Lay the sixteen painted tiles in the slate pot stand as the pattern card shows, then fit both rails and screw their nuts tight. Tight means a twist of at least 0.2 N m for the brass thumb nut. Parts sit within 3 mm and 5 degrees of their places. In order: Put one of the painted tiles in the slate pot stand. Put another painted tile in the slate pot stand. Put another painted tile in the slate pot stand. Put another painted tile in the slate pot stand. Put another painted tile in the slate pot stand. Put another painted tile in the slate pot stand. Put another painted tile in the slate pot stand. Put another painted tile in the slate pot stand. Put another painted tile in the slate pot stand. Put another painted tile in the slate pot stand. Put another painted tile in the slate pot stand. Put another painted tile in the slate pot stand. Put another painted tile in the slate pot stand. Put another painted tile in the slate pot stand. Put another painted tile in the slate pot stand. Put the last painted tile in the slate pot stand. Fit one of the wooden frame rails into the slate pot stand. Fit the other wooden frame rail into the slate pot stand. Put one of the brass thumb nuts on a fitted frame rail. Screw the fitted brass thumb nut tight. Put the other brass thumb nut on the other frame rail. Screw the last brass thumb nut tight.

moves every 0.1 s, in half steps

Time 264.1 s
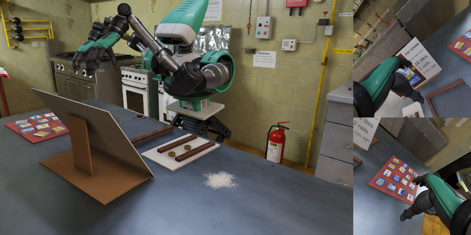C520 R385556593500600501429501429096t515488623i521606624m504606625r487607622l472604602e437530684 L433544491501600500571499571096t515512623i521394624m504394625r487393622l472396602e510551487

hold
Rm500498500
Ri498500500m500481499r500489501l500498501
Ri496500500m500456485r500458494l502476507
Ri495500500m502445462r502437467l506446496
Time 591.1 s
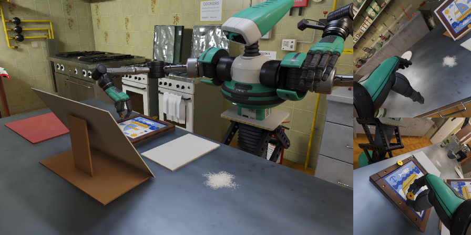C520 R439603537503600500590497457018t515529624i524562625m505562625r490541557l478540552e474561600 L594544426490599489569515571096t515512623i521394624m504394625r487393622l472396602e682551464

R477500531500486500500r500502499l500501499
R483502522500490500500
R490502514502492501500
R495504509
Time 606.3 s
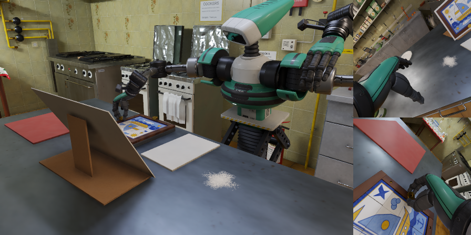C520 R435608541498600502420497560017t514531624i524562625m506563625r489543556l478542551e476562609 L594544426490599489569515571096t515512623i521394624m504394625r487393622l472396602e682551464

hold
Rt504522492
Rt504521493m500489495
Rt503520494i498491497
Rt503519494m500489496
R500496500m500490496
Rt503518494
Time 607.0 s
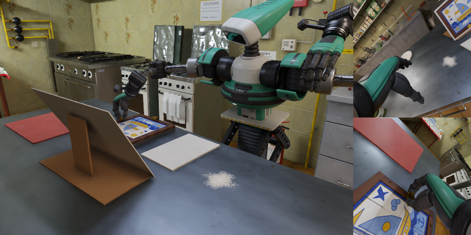C520 R435608541498600503422497562018t514530624i524562625m506564625r489543556l478542551e476563607 L594544426490599489569515571096t515512623i521394624m504394625r487393622l472396602e682551464

Ri499492497
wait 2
R500498500500498500500t502511497i499495499m500494498
R500498500500494500500t500502500i500499500m500499500
R500498500500486500500t500499500i500501500m500501500
R500498500500474500500t500499500i500501500m500502500
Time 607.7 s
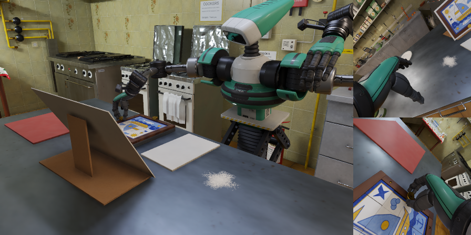C520 R435608541498600503417497556021t514528624i524563625m506565626r489543556l478542551e476562609 L594544426490599489569515571096t515512623i521394624m504394625r487393622l472396602e682551464

R502498501500452500500t500498500i499502500
R502500501500428500500t500498500i500503500m500502500
R501500502498408499500t500494500i500507500m500506500r500499502l500499502
R501498502498396499500m500505500r500499504
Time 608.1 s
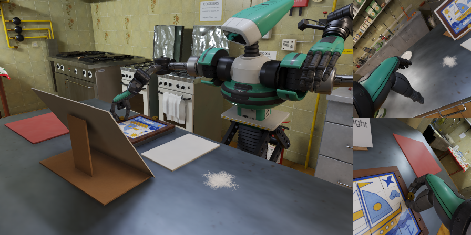C520 R435608541498600501400498502030t515524625i524568625m506569626r490542557l478541552e481560621 L594544426489599489569515571096t515512623i521394624m504394625r487393622l472396602e682551464

R503498503498390499500r501497505l501498506
R501500502498390499500r500499506l501499503
R499500502498396499500r500500504
R497498503498406499500r500500504l501499503
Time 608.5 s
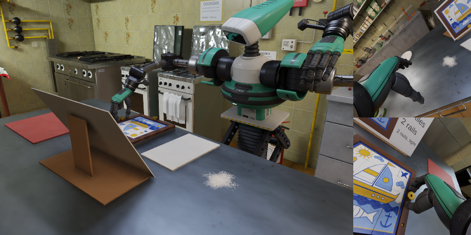C520 R436608542499600501428500431034t515522624i524571625m506571626r490541563l478540556e490555634 L594544426489599489569515571096t515512623i521394624m504394625r487393622l472396602e682551464

R497498503496412501500r500500502
R498498501496414501500r500500502
R498498501498412499500r500500501l500500502
R498500499499406498500
